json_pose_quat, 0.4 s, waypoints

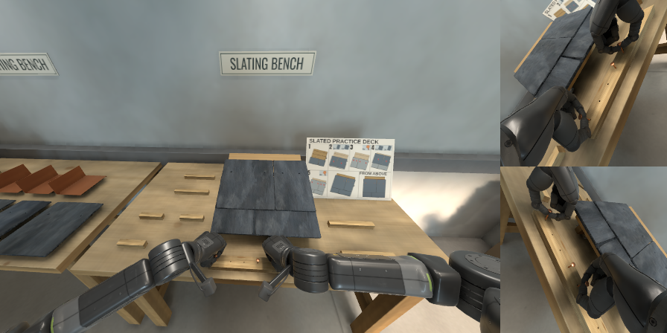R 421 -49 811, 16 -4 -99, 84 54 11, 0, tips 18 37 106, 19 51 108, 6 43 69, -9 41 61, -21 40 55. L 423 136 811, 16 4 -99, -84 53 -12, 0, tips 18 -37 107, 19 -51 108, 7 -43 69, -10 -41 61, -21 -40 55. Base. Head 3 28. Camera 121 5 1367, 84 5 -53, 5 -100 0
{"right": {"position": [0.421, -0.049, 0.811], "rotation": [0.078, 0.482, 0.873, 0.020], "gripper": 0.000, "thumb": [0.018, 0.037, 0.106], "index": [0.019, 0.051, 0.108], "middle": [0.006, 0.043, 0.069], "ring": [-0.009, 0.041, 0.061], "little": [-0.021, 0.040, 0.055]}, "left": {"position": [0.423, 0.136, 0.811], "rotation": [0.081, -0.482, 0.872, -0.024], "gripper": 0.000, "thumb": [0.018, -0.037, 0.107], "index": [0.019, -0.051, 0.108], "middle": [0.007, -0.043, 0.069], "ring": [-0.010, -0.041, 0.061], "little": [-0.021, -0.040, 0.055]}, "base": [0.000, 0.000, 0.000], "head": [0.053, 0.490]}

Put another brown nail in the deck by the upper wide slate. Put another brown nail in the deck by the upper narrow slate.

{"right": {"position": [0.420, -0.049, 0.824], "thumb": [0.018, 0.039, 0.105], "index": [0.019, 0.049, 0.107], "ring": [-0.010, 0.041, 0.061]}, "left": {"position": [0.423, 0.135, 0.824], "gripper": 0.001, "thumb": [0.018, -0.039, 0.106], "index": [0.019, -0.048, 0.106], "middle": [0.006, -0.043, 0.069], "ring": [-0.010, -0.041, 0.062], "little": [-0.021, -0.040, 0.056]}, "head": [0.054, 0.493]}
